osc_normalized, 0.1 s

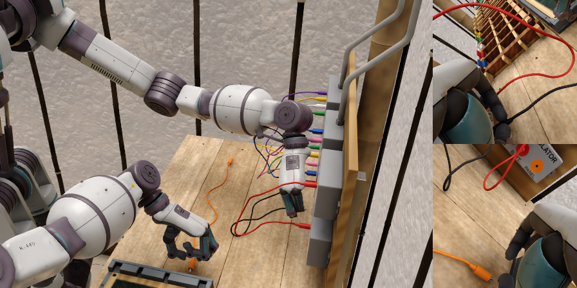R 498 -256 43, 3 -21 -98, 98 -16 7, 11, tips 24 36 133, 26 81 135, 8 54 93. L 770 -143 115, 23 -6 -97, 17 98 -2, 0, tips 25 -44 133, 27 -70 135, 9 -56 78. Base. Camera 571 -1038 872, -1 85 -52, 100 2 0

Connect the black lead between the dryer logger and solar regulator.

[0.000, 0.000, 0.000, 0.000, 0.000, 0.000, 0.81, 0.000, 0.000, 0.000, 0.000, 0.000, 0.000, 0.000, 0.000, 0.000, 0.000, 0.000, 0.000, 0.000, 0.000, 0.000, 1.00, -0.002, 0.024, 0.013, -0.003, -0.019, 0.013, 0.000, 0.000, 0.000, 0.000, 0.000, 0.000]
